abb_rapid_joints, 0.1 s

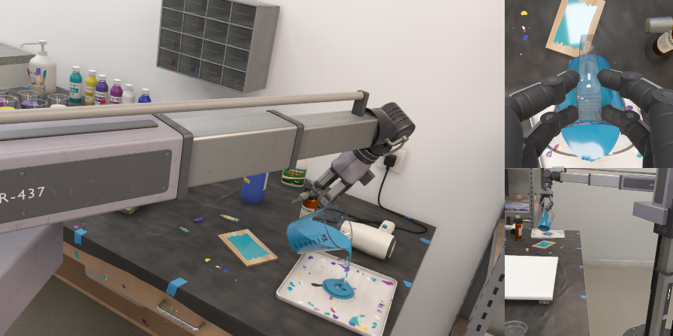R joints -45 195 195 27 -96 -12, 572 672 220, -39 24 -89, 52 85 0, 13, tips 18 -14 145, 18 15 146, -18 18 146, -18 -17 146. Torso joints 909. Camera 416 -352 691, -2 92 -39, 98 9 16
MoveAbsJ [-44.8,194.9,194.9,26.6,-96.2,-12.4], vmax, fine, tool0;
g_MoveTo 13.2;
Set_thumb [18.4,-14.3,145.4];
Set_index [18.4,14.9,145.8];
Set_middle [-18.4,17.9,145.8];
Set_ring [-18.4,-16.9,145.9];
Set_torso [909.3];

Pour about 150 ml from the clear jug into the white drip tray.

MoveAbsJ [-44.6,195.6,195.6,27.0,-96.5,-12.4], vmax, fine, tool0;
g_MoveTo 0.0;
Set_thumb [18.5,11.0,132.0];
Set_index [18.4,-24.9,121.7];
Set_middle [-18.4,-23.8,118.0];
Set_ring [-18.4,25.3,117.9];
